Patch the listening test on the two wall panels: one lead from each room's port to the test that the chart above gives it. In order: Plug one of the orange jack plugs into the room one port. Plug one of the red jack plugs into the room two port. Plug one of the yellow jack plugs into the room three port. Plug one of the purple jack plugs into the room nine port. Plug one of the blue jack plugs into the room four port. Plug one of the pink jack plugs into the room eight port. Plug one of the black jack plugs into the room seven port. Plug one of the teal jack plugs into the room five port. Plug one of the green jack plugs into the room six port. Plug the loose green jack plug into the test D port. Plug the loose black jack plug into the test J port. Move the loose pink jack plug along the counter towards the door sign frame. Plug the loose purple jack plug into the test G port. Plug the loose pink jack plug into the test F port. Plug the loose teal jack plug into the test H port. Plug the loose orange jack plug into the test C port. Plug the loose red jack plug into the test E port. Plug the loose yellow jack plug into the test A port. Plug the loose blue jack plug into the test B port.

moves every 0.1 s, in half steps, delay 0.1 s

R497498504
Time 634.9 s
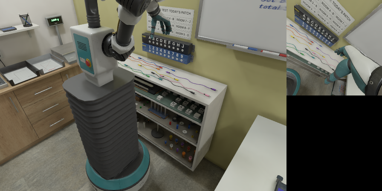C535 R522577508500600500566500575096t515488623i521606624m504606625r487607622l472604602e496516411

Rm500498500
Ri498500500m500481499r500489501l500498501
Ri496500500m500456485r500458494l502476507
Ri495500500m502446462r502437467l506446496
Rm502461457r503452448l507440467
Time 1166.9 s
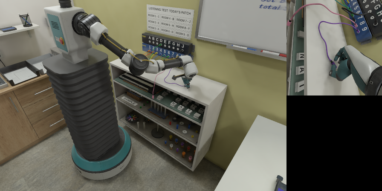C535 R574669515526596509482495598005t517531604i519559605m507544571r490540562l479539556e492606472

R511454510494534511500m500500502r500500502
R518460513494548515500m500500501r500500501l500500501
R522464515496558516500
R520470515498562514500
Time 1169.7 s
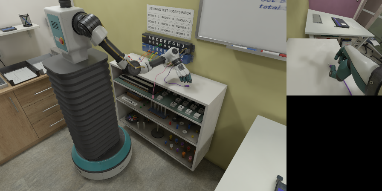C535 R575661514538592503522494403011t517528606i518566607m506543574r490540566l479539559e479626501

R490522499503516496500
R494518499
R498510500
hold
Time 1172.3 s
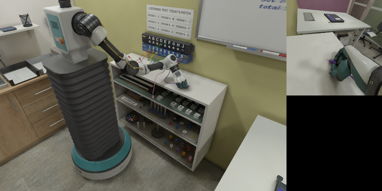C535 R573673514545589501511495401002t519533605i519557607m506543573r490540566l479539559e476627505

Rt500508497i502492496m500500497r500500497l501501497
Rm500500497r500500497
Rt500507498i501491496m500500497r500500497l500500498
Rm500500497r500500497l500500498
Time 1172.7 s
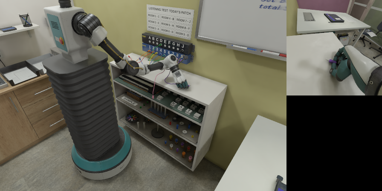C535 R573673514545589500511495401000t519535604i520557607m506544569r490540562l479540555e476627505

hold
R496498497t500509496i501489494m500500497r500501498l500501498
R495482495t501515492i502484489
R491464491500496500500t502517491i502482488m500501498r499501498l500501498
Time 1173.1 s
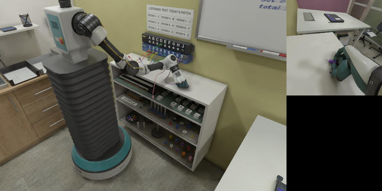C535 R573673514545590500511495401000t519535605i521556608m506544566r490540559l479540553e476627505

R482456483500484498500t502515492i501485490m500501498
R468458481502472498500t502510495i502489494m500501498r500501498
R450456493502466498500t502509497i502491496l500501499
R438452512503464496500r500501499
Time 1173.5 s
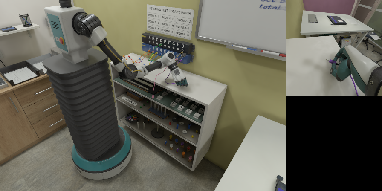C535 R570666511545589506522495402000t518535605i519556608m506545563r490541557l478541551e473630493

R431448529500466498500t502511495i501489493r499502499
R432446539502468498500t502513493i501487491
R433446545504470499500t502515491i501485489r500501500
R437444550505472497500t502517490i501483488
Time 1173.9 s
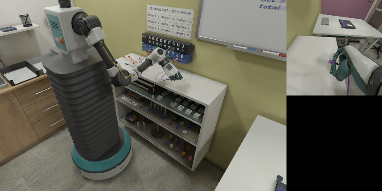C535 R556655516543588518546496411000t518535606i521556609m506545562r490543555l478542550e464632479

R444440553506476497500t503518489i503482487
R450436552509480495500t504519488
R461430531503488492500t503519488
R475426507493498491500t503517490i504484489
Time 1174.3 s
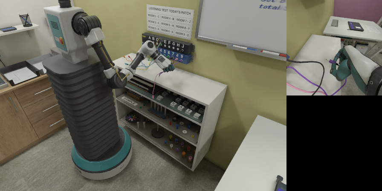C535 R543643527541586530561498421000t518535606i519555608m506545562r490543556l478542550e458635480

R492420497487504492500t502516491i503485490
R503422505487506492500t503517490i504484489
R511438538494502497500t503519488i504482487
R516462575501494504500
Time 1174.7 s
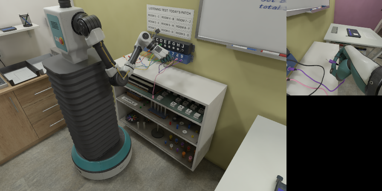C535 R541626528547585524560489421000t518535606i519555608m506545562r490543556l478542550e461636488

R515478595503488508500
R511492596503486510500
R509502596503486510500
R506508592501486510500
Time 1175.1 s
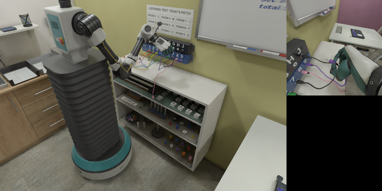C535 R544622546540587528566494425000t518536606i519555608m506545562r490543556l478542550e462634513

R502512585499486510500
R500514575499488508500t503517490i504484489
R502514557499492506500
R505512539499496504500t502512494i503488493r500500499
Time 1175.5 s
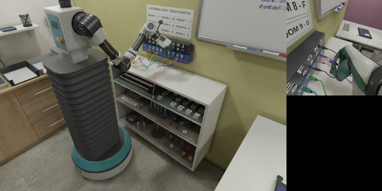C535 R545625565530590530573498432000t518536606i519555608m506545562r490543556l478542550e461630529

R505506521t502509496i502492495
R503502510500498500500
R501498504
hold
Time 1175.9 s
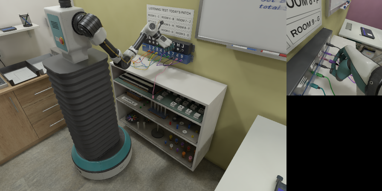C535 R547628571528591531575499434000t519535606i519556608m506545562r490543555l478542550e461628533

hold
hold
R501498504500496502500i501490494r500500501
R505500507497494504500
R507500507495492503500
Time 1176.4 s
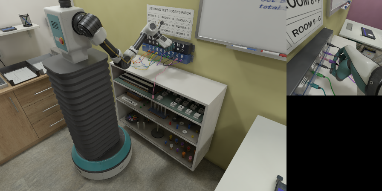C535 R547628571527591531576500435000t519535606i519556609m506545562r490543555l478542550e461628533

R507500507
R505496509498496500500
R503494508500498500500
R503496508
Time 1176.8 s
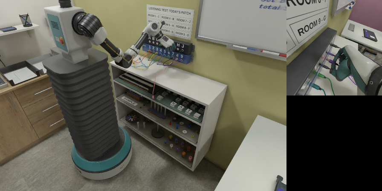C535 R549628573524592530578500438000t519535606i519556608m506545562r490543556l478542550e463627534

R503498508
R503496506
hold
hold
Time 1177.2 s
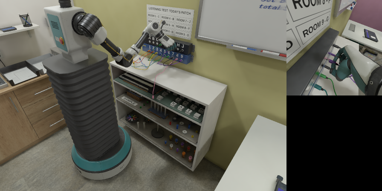C535 R550629574524592530579500438000t519535606i519556608m506545562r490543556l478542550e464625535

hold
Rt502511494i502489493
R498494500
hold
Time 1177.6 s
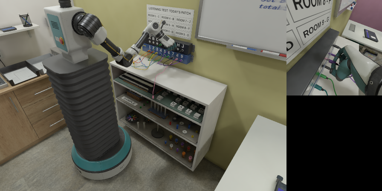C535 R551628575524592530579500438000t519535606i519556608m506545562r490543556l478542550e464625535

hold
R498496502
hold
R498494502
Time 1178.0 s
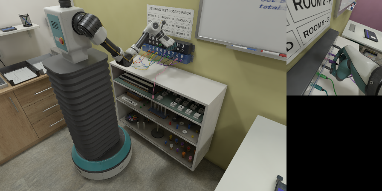C535 R551628575524592530579500438000t519535606i519556608m506545562r490543556l478542550e464625535

R497494504
R499496506t502513493i502488492
R503496508t502515491i503486490
R503496508t502517490i503483488
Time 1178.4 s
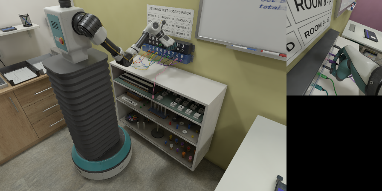C535 R551628575524592530578500438000t519535606i519556609m506545562r490543556l478542550e464625535

R503496510t503520488i504481486
R503496510t504522486i505480485
R505496511t504524484i505478483
R504496513
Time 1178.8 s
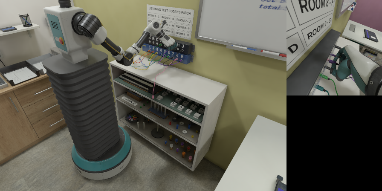C535 R552628576524593530578500438000t518536606i518556608m506545562r490543556l478542550e465624536

R506496515t505523484i506478482
R508496517
R506496515
R506494515t504523484i506477482
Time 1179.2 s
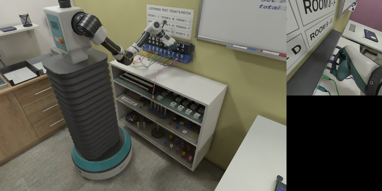C535 R553628577524593529578500438000t517536606i518556609m506545562r490543556l478542550e465623537

hold
hold
R499496506
R492496499t503518489i504482487
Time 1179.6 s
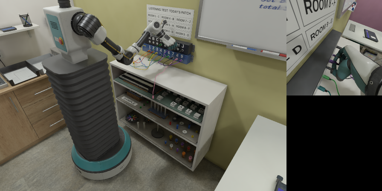C535 R553628577524592530578500437000t517536606i518556609m506545562r490543556l478542550e465623538

R492496499t501506497i502493496
Rt499499500i500501500
R494496501500498500500t499496500i499503500
Rt500494500i499504499
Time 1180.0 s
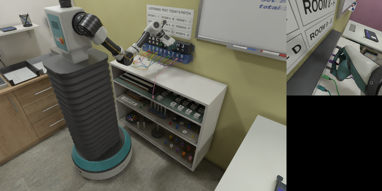C535 R552628577524592530578500438001t517535606i519558609m506545562r490543556l478542550e465624537

Ri499505499m500499505r500498503l500498503
Rt500499500i499505498m500499506r500497504l501497504
Ri500502499m500500507r500498506l500499504
R496492497i500499500m500500506l500499503
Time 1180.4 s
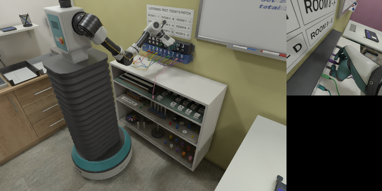C535 R552628577524592530579500438008t517531606i518564608m506544568r490541559l478540554e465624537

R493478493m500500505
R487464488500498500500m500500502r500500502l501500502
R481464473500488502500m500500502r500500502l501500502
R477470459499476504500t500493500i499506499r500500502
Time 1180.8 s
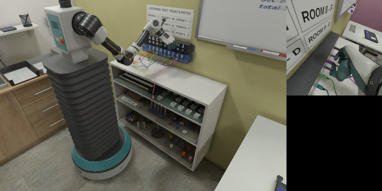C535 R550624575523592531580500440007t517532606i518563608m506544573r490540563l479539557e465624537

R473480444497464504500t500493501r500500502l500500502
R468486439496456501500i499505500
R460488440494450501500t500498500
R455486445492450501500l500500501
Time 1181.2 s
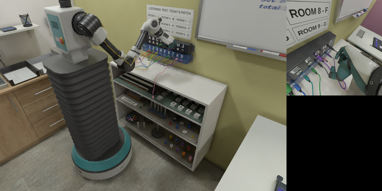C535 R544620564512594533593501464016t517525607i517569608m506544574r490540566l479539559e468629523

R454484453492454501500
R457484464492460501500
R461486472490466499500
R469488480492472499500
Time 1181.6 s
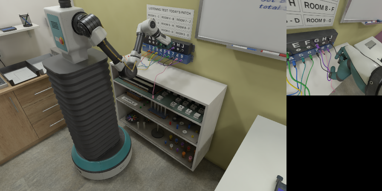C535 R535618554501596529600500497017t517525606i517569608m506544574r490540566l478539560e473630500

R479492491494484501500
hold
R497496504
hold
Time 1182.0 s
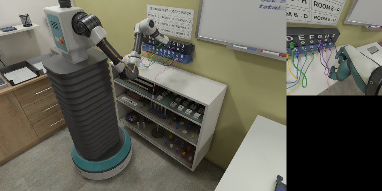C535 R531617551498597526600500507017t517525606i517569608m506544574r490540566l478539560e476628491

B499500500
B491500500
B476501499
B461501499
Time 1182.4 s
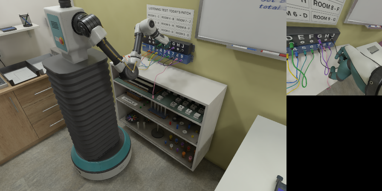C535 R531617551498597525600501507017t517525606i517569608m506544574r490540566l478539560e475627489

B451501499
R489490490502500498500 B449501499
B453502499
B463501499
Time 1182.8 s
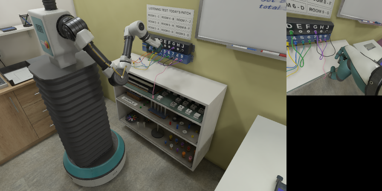C535 R515616532499596526600499506017t517525606i517569608m506544574r490540566l478539560e462627473

B479501500
hold
hold
hold
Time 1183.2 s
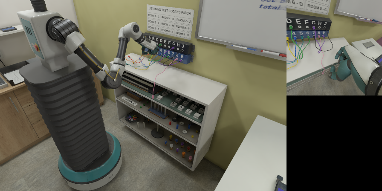C535 R510617528498596526600500506017t517525606i517569608m506544574r490540566l478539560e455627468

hold
hold
hold
hold
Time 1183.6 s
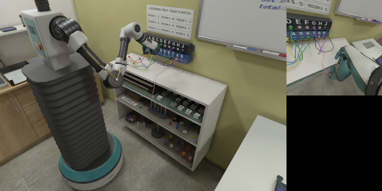C535 R511617528498597526600500506017t517525606i517569608m506544574r490540566l478539560e455627467

hold
hold
hold
R495502507496490499500t500501500i500499500
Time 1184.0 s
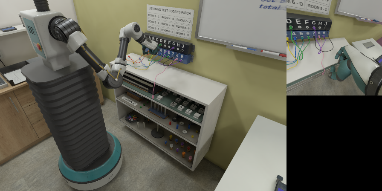C535 R511617528498597526600500506017t517525606i517569608m506544574r490540566l478539560e455627467

R490508511492480499500
R488518513488470498500
R490528513484462498500
R488536513482452496500
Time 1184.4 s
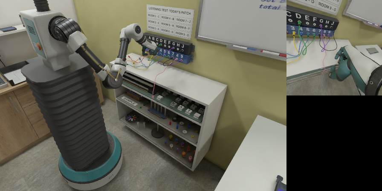C535 R509620530495598519597500523016t517525606i517569608m506544574r490540566l478539560e454628467

R486540512482446496500
R486544512484442496500
R484546510486440496500
R483548510489440494500
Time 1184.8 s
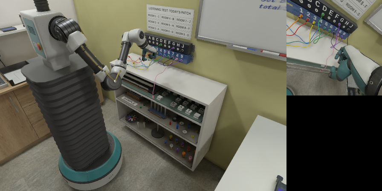C535 R507630531493600504580503560016t517525606i517569608m506544574r490540566l478539560e454627462

R483548508491440493500
R483546506493440491500
R481548503495440491500
R482548502499440490500
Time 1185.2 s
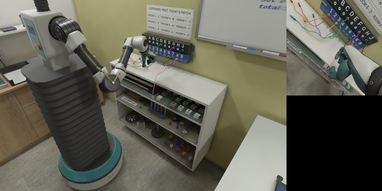C535 R504641532499600495546505589016t517525606i517569608m506544574r490540566l478539560e452627456

R484548502502438488500
R484548500504440486500
R484548498508442485500
R483548494513442482500
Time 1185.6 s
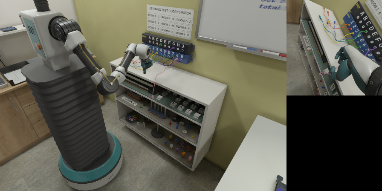C535 R501652532510600498502501600016t517525606i517569608m506544574r490540566l478539560e451625450

R485548492515442480500
R487548488519444478500
R492546487522448475500
R496546483524454469500
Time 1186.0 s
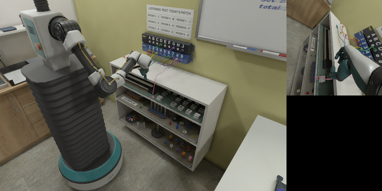C535 R498663530521596517461492592016t517525606i517569608m506544574r490540566l478539560e451622441

R499544480527458463500
R506540475528464459500
R510538471528470455500
R515534466525478453500
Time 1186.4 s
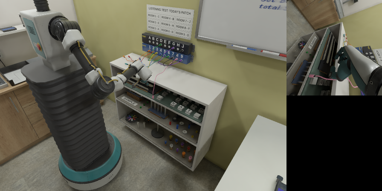C535 R500672526537582544433490574016t517525606i517569608m506544574r490540566l478539560e450616432

R519530462521484448500
R523530467517490450500
R526536475512494453500
R527544496506496469500
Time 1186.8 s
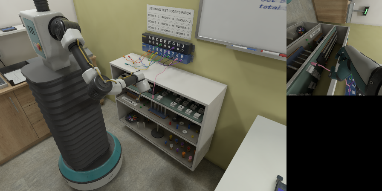C535 R505678519557557559425506566016t517525606i517569608m506544574r490540566l478539560e448611425

R526554518502498486500
R522552529
R517538527
R512522518
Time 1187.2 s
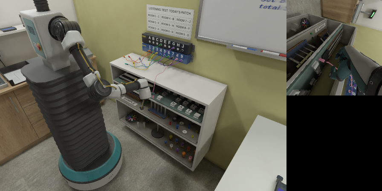C535 R511689522562549561425512566016t517525606i517569608m506544574r490540566l478539560e445622434

R505512509
R501504504
hold
hold
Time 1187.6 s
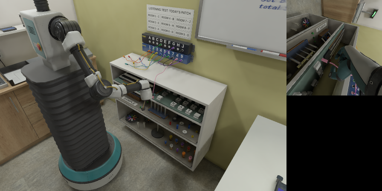C535 R512692524562549561425512565016t517525606i517569608m506544574r490540566l478539560e444625440

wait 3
R500496500
hold
R500498502
hold
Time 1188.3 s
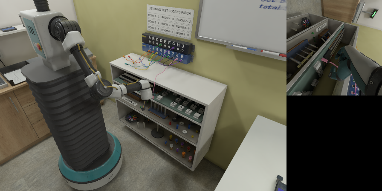C535 R513692524562549561425512566016t517525606i517569608m506544574r490540566l478539560e444625439

hold
R501514506502500502500i500499500
R503530510504500503500t500503499i500497499m500500499r500500499l501500499
R503536510506500503500t500501500i500499500m500500501r500500501l501500500
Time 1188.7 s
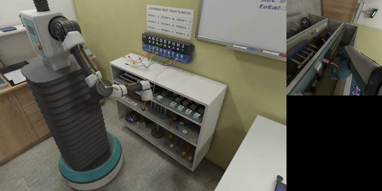C535 R513695524561549562425511566015t517526606i517568608m506544574r490540566l478539560e445626441

R503532510505498505500t500503499i500496499m500500499r500500499l500500499
R506520513t500499500i500500501m500500501r500500501l500500501
R510506516t500502500i500497499m500500499r500500499l500500499
R510500516t500499501i500501500m500500501r500500501l500500501
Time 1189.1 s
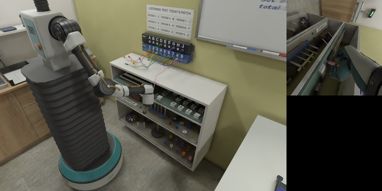C535 R514701527560549564425507565012t517528606i517566608m506543574r490540566l479539559e446629450

R507498511
R503498506
R501498504
hold
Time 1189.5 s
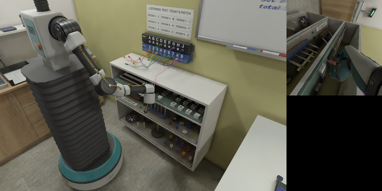C535 R516701529560549564425507565013t517527606i517566607m506543574r490540566l479539560e447629453

hold
Rt500505500i500495500
hold
Ri501495500
Ri501495500
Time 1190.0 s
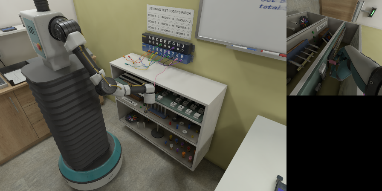C535 R516701529560549564425507565008t517531607i518563608m506543574r490540566l479539560e448629454

Rt501501500i501495500
Rt500502500i500495500
Rt500503500i500495500
Rt500500499i500499500
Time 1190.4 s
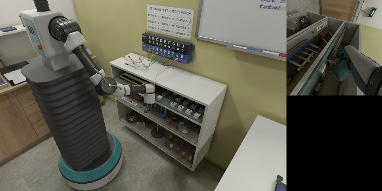C535 R516701529560549564425507565003t517533607i519557608m506543574r490540566l479539560e448629454

Rt501503498i501497498m500500499r500500498l500500498
Rt501507496i501494495m500500497r500500497
Rt501509496i501492495l501500497
Rm500500497r500500497
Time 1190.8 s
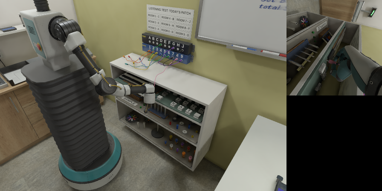C535 R516701529560549564425507565001t518534606i519556607m506543573r490540565l479539559e448629454

Rt501508496i502491496m500500497r500500497l501501497
Rm500500497r500500497
Rm500500497r500500497l500500498
Rm500500497r500500497l500500498
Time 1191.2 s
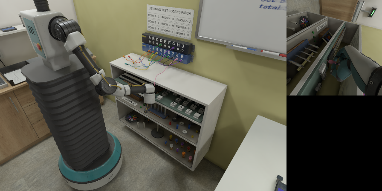C535 R516701529560549564425507565000t518535606i520556608m506544569r491540561l479540555e448629454

R498494500t501511495i501489494m500500497l500500498
R496478497499500508500t502517490i502484489m500500497r499501498l500501498
R493460493496500516500t502519489i503483488
R484444484492500525500t503520488i504482487m500501498l500501499
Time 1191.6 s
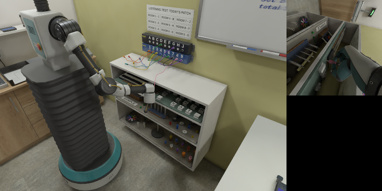C535 R516700529559550563425506565000t517535606i519555608m506544565r490540558l479540553e448629452

R476434481491502535500r500501499l500501499
R480426487489506539500m500501499
R486424498488512543500r500501499
R493428507488520543500
